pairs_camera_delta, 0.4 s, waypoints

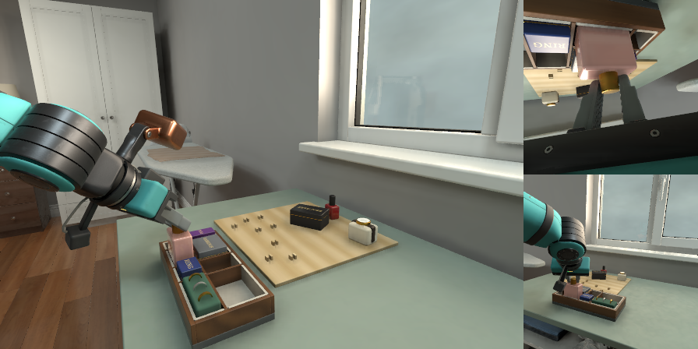R -149 84 504, 41 51 76, -84 -11 53, 21. Camera 297, -3 -97 -23

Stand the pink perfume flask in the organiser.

position x=+1 y=+19 z=+4 rotation rx=+0.2 ry=+0.1 rz=-0.5 grip=-10
